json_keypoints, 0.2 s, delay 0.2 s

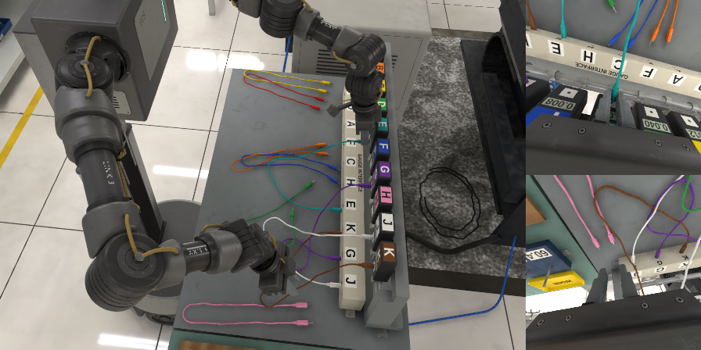R 506 -435 138, 50 0 -87, 0 100 0, 22. L 677 11 179, 19 -4 -98, 0 100 -4, 11. Base. Camera 474 -879 1178, -6 59 -81, 99 11 1
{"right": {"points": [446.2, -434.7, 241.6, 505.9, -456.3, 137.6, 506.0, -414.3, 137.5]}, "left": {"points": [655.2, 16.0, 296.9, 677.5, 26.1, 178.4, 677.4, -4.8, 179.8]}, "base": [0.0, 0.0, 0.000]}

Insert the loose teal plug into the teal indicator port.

{"right": {"points": [447.1, -434.7, 241.3, 506.6, -456.3, 137.3, 506.8, -414.2, 137.1]}, "left": {"points": [672.1, 15.9, 298.2, 696.4, 20.0, 180.3, 696.3, 0.0, 181.3]}, "base": [-0.3, 0.0, 0.000]}
